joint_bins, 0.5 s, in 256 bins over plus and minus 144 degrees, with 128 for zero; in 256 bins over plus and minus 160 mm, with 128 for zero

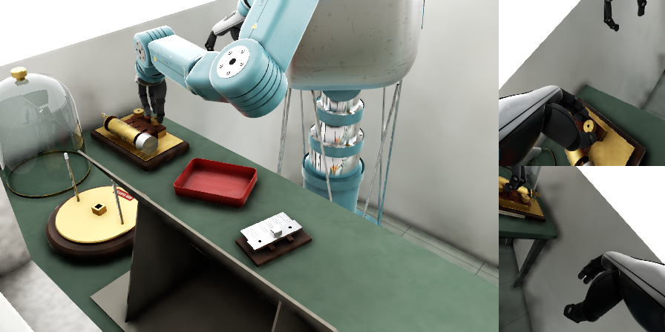R joints -2 13 -43 134 -22 -91 39, 323 -89 95, 0 0 -100, 100 0 0, 55, tips 15 12 124, 21 82 126, 4 82 125. L joints 20 56 -38 116 54 -51 -5, 410 228 83, 0 1 -100, -69 72 1, 32, tips 15 -23 124, 24 -70 126, 6 -70 125. Torso joints 311. Base. Camera -24 1139 617, 19 -80 -57, -98 -22 -1

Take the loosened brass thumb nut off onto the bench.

128 128 128 128 128 128 128 147 128 128 128 128 128 128 128 128 128 145 120 120 108 157 105 69 85 128 128 128 128 128 128 128 128 128 128 128 128 128
